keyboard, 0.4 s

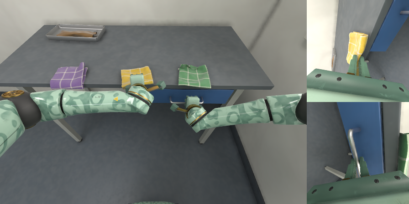R 168 551 426, 2 57 82, 1 -82 57, 12. L -66 426 435, -10 50 86, 6 86 -50, 8. Base. Head 0 52. Camera 1325, 0 79 61, 100 0 0

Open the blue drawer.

R> f1 s34 x11 L> r1 s1 k1 x8
